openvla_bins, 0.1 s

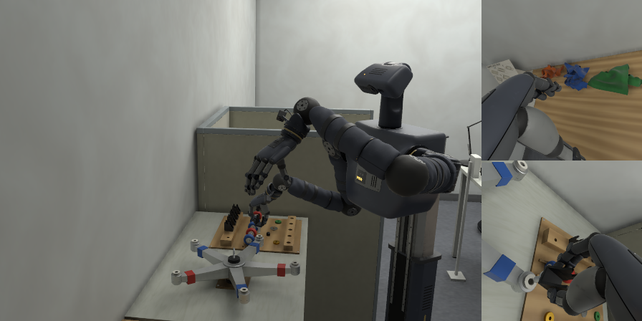R 80 250 1987, 10 89 45, -89 -12 43, 25, tips 16 26 124, 23 66 125, 7 66 125, -10 43 56, -22 42 51. L 73 67 1265, 0 97 26, 90 -11 42, 96, tips 15 12 123, 21 -106 124, 4 -106 125, -13 -107 122, -28 -104 102. Base. Camera 1672, 0 -97 -26

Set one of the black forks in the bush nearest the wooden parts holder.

128 131 130 128 125 127 26 128 128 128 128 128 128 128 128 128 128 128 128 128 128 128 128 128 128 128 128 128 255 128 128 128 128 128 128 128 128 128 128 128 128 128 128 128 128 128 128
